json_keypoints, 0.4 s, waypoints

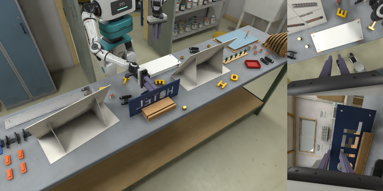R 824 -321 129, 98 -21 0, 0 0 -100, 37. L 497 21 208, 0 0 -100, -34 -94 0, 24. Base. Camera 1386 -937 940, -51 48 -71, 69 73 -1
{"right": {"points": [706.3, -296.1, 129.4, 823.8, -320.8, 157.8, 823.7, -320.7, 100.8]}, "left": {"points": [497.1, 20.9, 327.9, 489.6, -0.1, 207.9, 504.7, 41.7, 207.9]}, "base": [0.0, 0.0, 0.000]}

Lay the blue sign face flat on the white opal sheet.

{"right": {"points": [703.3, -294.5, 163.9, 820.8, -319.3, 185.9, 820.7, -319.2, 141.1]}, "left": {"points": [496.5, 20.6, 327.9, 489.7, -0.2, 207.8, 504.7, 41.6, 207.9]}, "base": [-0.5, 0.2, 0.000]}
